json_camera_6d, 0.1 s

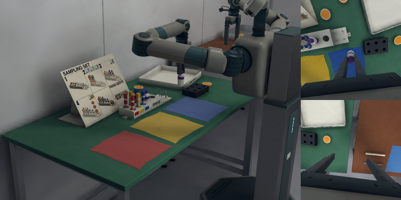R 521 -379 2732, -1 93 36, 62 -28 74, 128. L 172 -160 2384, 1 93 37, 62 -29 73, 24. Base. Camera 899, 1 -93 -36
{"right": {"position": [0.521, -0.379, 2.732], "rotation": [-0.788, -0.231, 0.571, 0.616, -0.282, 0.736], "gripper": 0.128}, "left": {"position": [0.172, -0.160, 2.384], "rotation": [-0.785, -0.222, 0.578, 0.620, -0.291, 0.729], "gripper": 0.024}, "base": [0.000, 0.000, 0.000]}

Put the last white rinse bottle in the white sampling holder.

{"right": {"position": [0.521, -0.379, 2.732], "rotation": [-0.788, -0.231, 0.571, 0.616, -0.283, 0.736], "gripper": 0.128}, "left": {"position": [0.110, -0.154, 2.368], "rotation": [-0.785, -0.227, 0.576, 0.619, -0.286, 0.732], "gripper": 0.018}, "base": [0.000, 0.000, 0.000]}
